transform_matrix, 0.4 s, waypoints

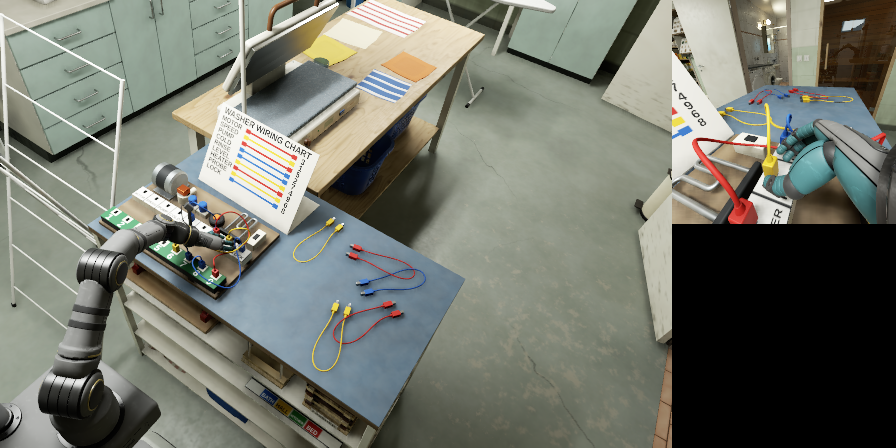R 655 89 971, 74 -1 -67, -1 -100 0, 30, tips 13 18 104, 18 61 105, 3 61 106. Base. Camera -72 -602 2156, 62 28 -73, 52 -84 12
matrix: 0.670 -0.013 0.742 0.655 -0.008 -1.000 -0.011 0.089 0.742 0.001 -0.670 0.971; gripper: 0.030; thumb: 0.013 0.018 0.104; index: 0.018 0.061 0.105; middle: 0.003 0.061 0.106
base: 0.000 0.000 0.000

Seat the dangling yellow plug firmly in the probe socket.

matrix: 0.664 -0.006 0.747 0.622 -0.003 -1.000 -0.006 0.089 0.747 0.001 -0.664 1.028; gripper: 0.031; thumb: 0.013 0.017 0.104; index: 0.018 0.061 0.106
